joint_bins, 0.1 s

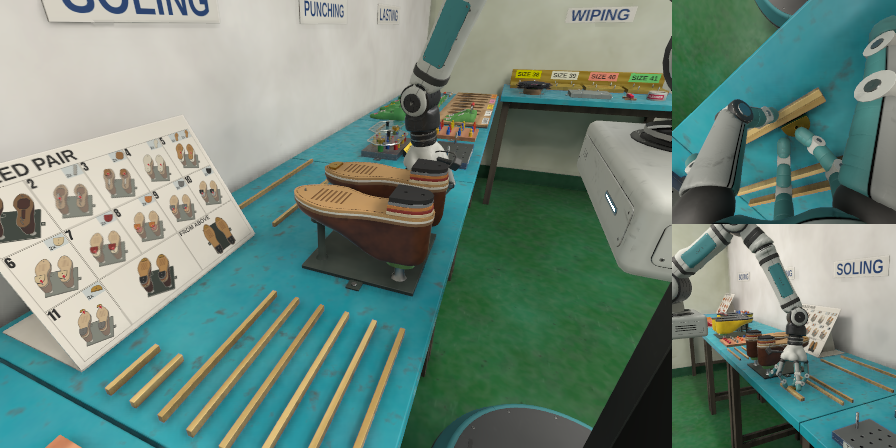R joints 34 43 111 -20 32 -16, 421 -293 823, -16 -11 -98, 99 -1 -16, 31, tips 0 -24 146, 112 -36 130, 13 18 146, -14 19 147, -112 -36 130. Torso joints 719. Base. Camera 293 574 1209, 36 -80 -48, -92 -40 -1

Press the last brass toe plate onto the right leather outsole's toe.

127 129 126 129 130 128 54 128 128 128 128 128 128 128 128 128 128 128 128 128 128 128 128 128 128 128
